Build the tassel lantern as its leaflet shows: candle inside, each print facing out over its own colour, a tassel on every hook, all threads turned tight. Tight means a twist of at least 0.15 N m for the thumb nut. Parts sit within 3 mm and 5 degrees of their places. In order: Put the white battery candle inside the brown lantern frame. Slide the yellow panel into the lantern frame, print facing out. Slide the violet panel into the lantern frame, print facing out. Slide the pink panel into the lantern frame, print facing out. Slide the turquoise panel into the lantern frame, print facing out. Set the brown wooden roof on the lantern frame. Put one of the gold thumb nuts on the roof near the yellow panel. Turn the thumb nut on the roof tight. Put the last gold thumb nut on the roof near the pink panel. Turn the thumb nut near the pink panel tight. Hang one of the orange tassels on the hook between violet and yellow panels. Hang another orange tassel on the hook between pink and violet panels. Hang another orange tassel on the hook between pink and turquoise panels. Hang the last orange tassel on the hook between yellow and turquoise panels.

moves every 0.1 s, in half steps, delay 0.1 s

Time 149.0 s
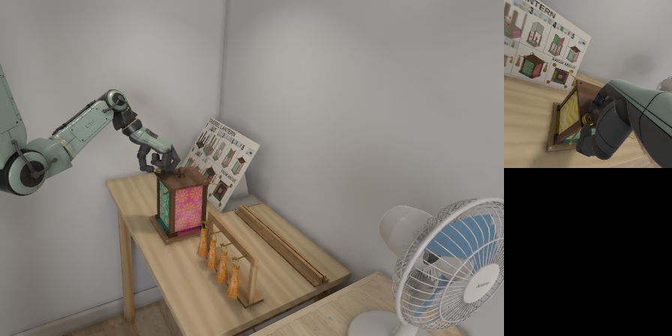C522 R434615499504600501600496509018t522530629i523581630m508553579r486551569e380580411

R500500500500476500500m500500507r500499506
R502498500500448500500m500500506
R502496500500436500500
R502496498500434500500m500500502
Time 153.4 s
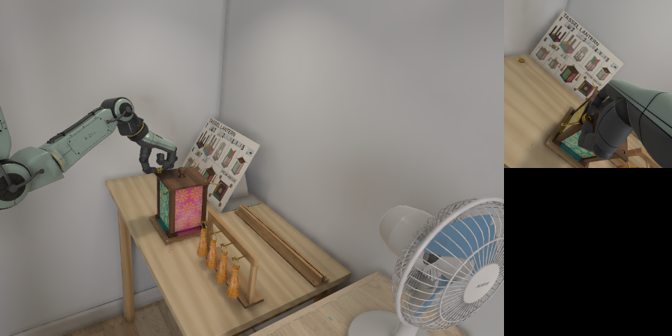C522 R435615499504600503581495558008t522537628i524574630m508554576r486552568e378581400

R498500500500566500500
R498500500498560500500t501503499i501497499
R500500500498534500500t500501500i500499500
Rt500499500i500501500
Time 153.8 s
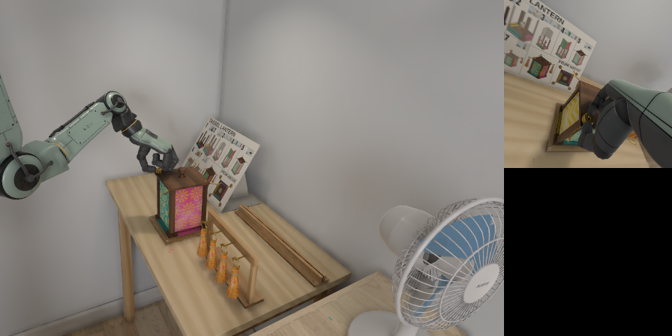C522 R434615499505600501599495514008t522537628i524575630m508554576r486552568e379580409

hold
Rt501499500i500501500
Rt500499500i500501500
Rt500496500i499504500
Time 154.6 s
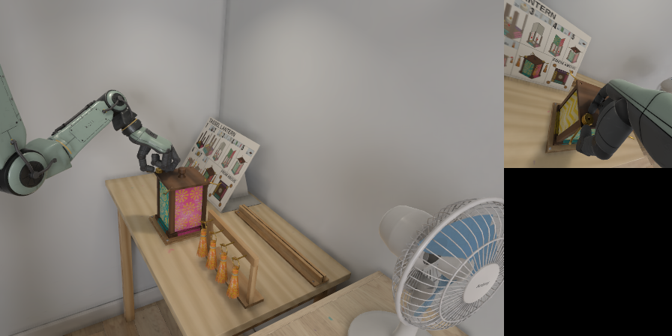C522 R435615499505600501599495510017t522530629i523581630m508553580r486549571e380580411

R500500500500466502500t500501500m500500506r500500505
R502498500500442500500m500499505
R502496498500434500500
R502494498502434500500m500500502r500500501
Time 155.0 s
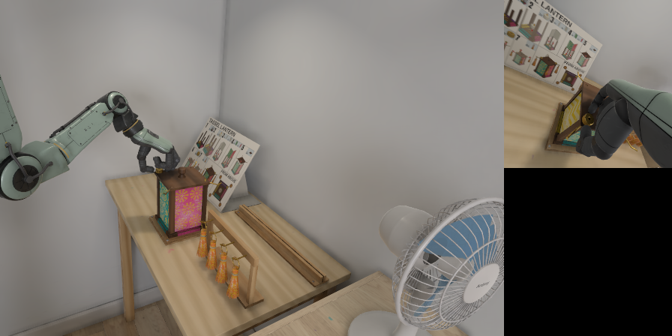C522 R435615499504600501594496533018t522530629i523582630m508553588r486548579e379581406

R502496500502436500500
R502500502502440498500
R502500502502440500500
R502500500500440500500
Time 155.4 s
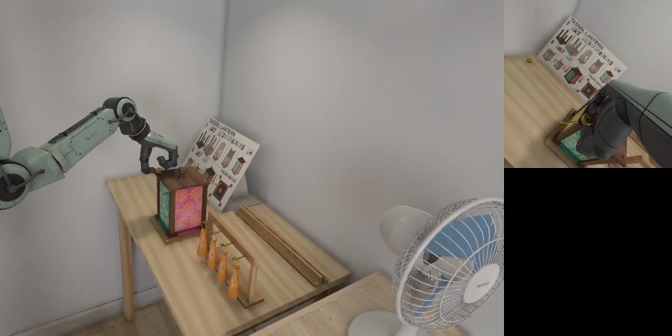C522 R435614499503600503569496573017t522531629i523582630m508553590r486548580e378581399

R502498500502442500500
R502500500502442500500
R502500502500438500500
R502500502500436500500
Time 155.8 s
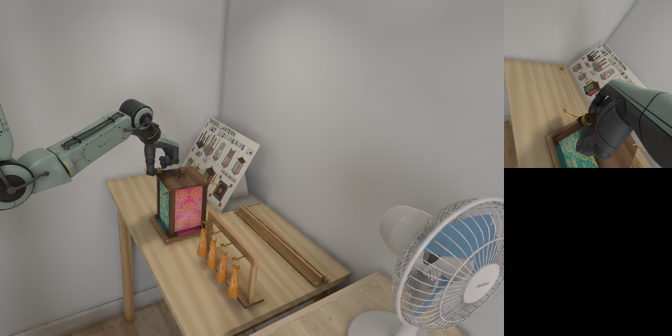C522 R435614500502600504530495595017t522531629i523582630m508553590r486548580e380581400

R502500502500434502500
R500500502498432502500
R500500502498430500500
R500502502500430502500
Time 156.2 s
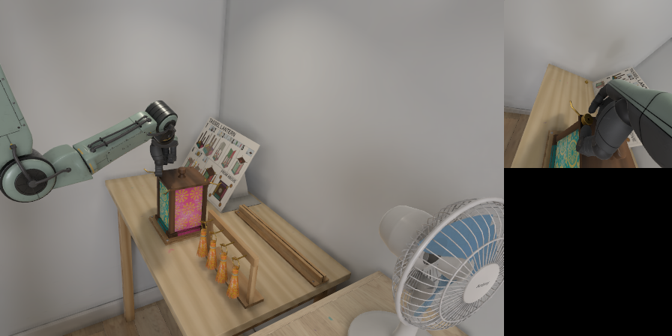C522 R435614500500600504480496598017t522531629i523582630m508553590r486548580e389579408

R500502502500432502500t500503500i500498500
R500502502498432500500t500506500i500494500
R500502502498440500500t500509500i501491500
R500502500498466502500t500501500i500499500
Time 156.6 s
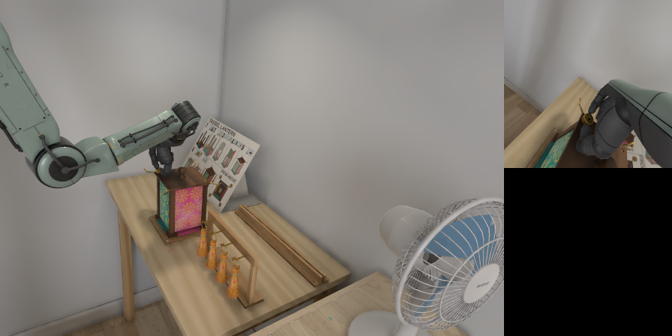C522 R435615501498600504434496575014t522533629i523579631m508553590r486548580e401575419

Rt500500499i500499499m500500498r500500499
Rt501501498i501497498m500499496r500500496
R500500498500500500500t501503498i501496498
R500500500i501496499m500500496r500500496
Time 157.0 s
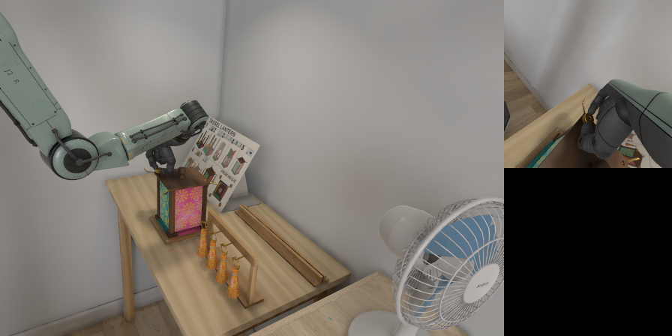C522 R435615501497600503423496564009t522536628i523577630m508553588r486548578e404573423

Rt500501500i500498499m500500496r500500497
R500498500500510500500m500500496r500500497
R500498498500536500500m500500496r500501497
R500500498500558500500t500502500m500501498
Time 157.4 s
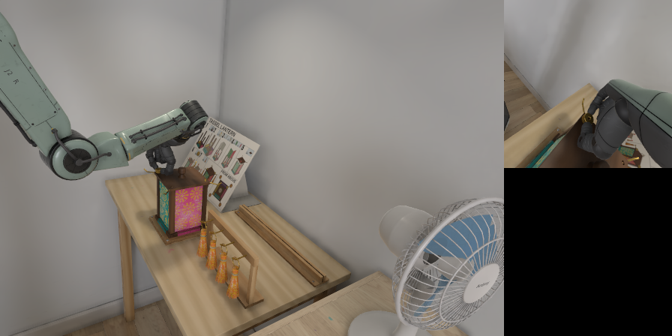C522 R435615501497600503425496566009t522536628i524576630m508552583r486548574e403573422

R501500496500568500500t500503499i500497499
R501500496500568500500m500501499r500501499
R500500498500568498500t501504498i501496499m500501498r500501498
R500500498502570498500m500500497r500501497
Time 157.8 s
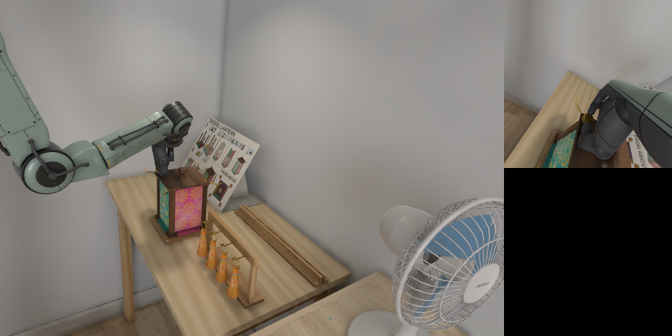C522 R435615500498600503463496593008t522537628i524575630m508553580r486550572e393578412

R500500498502570498500t501504499i501496499m500500497
R500500498500566498500t501505499i500496499r500501498
R498500498500562500500m500501498
R498502498500562500500t501505498i501495498r500501499
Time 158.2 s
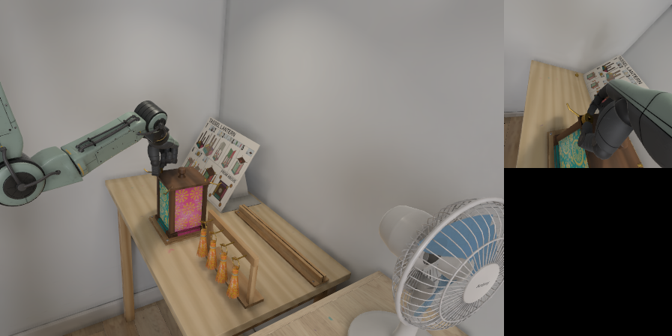C522 R435615500501600504515496599008t522537628i524575630m508553577r486551569e383581403

R498502500500560498500i501495498
R498500500500558498500
R498500500500558500500
R498502500500558500500
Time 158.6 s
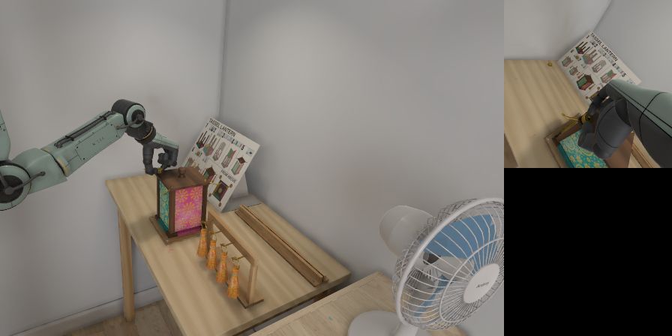C522 R435615499503600503557496582008t522537628i524574630m508554576r486552568e378581398

R498502500500560500500
R498500500500562500500
R498502500500564500500
R498502502498568500500
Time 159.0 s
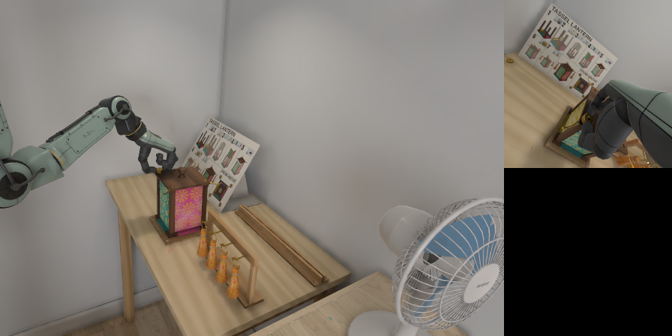C522 R435615499504600503587495549008t522537628i524574630m508554576r486552568e378581401

R498500502498562500500t501504499i501497499
R500500502498536502500t500501500i500499500
R500500500498512502500t500499500i500501500
hold
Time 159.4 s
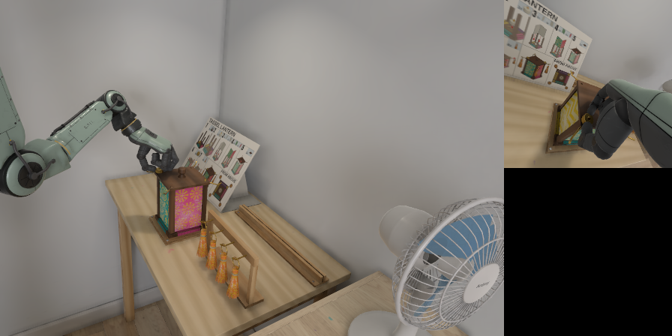C522 R434615499505600501599495510008t522537628i524575630m508554576r486552568e380580410

Rt501499500i500501500
R500502500i500501500
Rt500496501i499504499
Rt500494500i499506499m500499504r500498504
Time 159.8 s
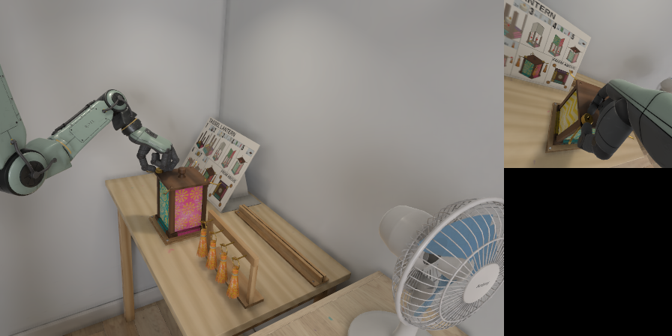C522 R434615499505600501599495509011t522536628i524576630m508554576r486552568e380580411

Ri499505500m500499507r500497507
Rt500498500m500500507r500497508
R500500500500494500500m500500507r500499507
R502498500500468500500t500501500m500499506r500500505
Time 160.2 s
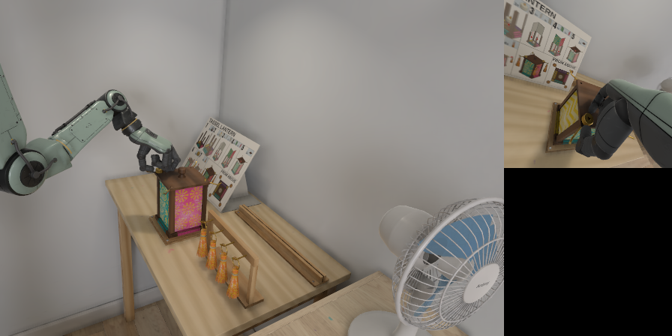C522 R434615499505600500599495509019t522530629i523582630m508553582r486549574e380580411

R502498498500444500500m500499505
R502496498500434500500m500499503r500500502
R502496498502434500500m500500502
R502496500502436500500
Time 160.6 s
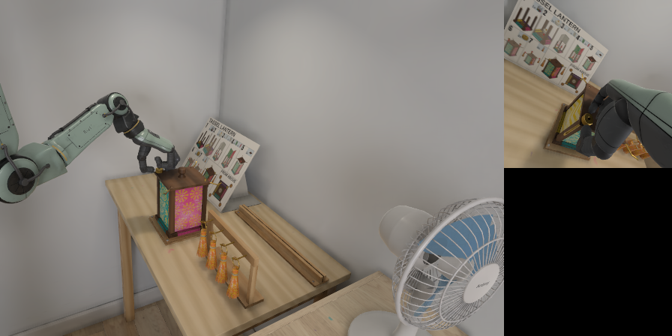C522 R435614499504600501590496543017t522531629i523582630m508552588r486549579e378581403

R502498502502440500500
R502500502502440500500
R502500500500440500500
R502500500500440500500
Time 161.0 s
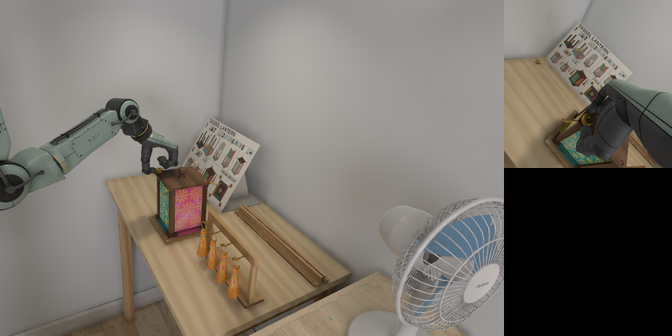C522 R435614500503600503561496579017t522531629i523582630m508552589r486549580e378581399

R502500500502440500500
R502500502502440500500
R502500502500438502500
R500500502498434502500
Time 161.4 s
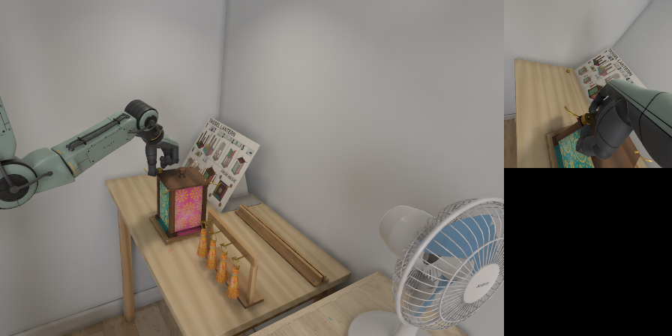C522 R435614500502600505519495598017t522531629i523582630m508552589r486549580e382581402

R502498502500432500500
R502500502500430500500
R500502500498430502500
R500502502498432502500t500502500i500499500
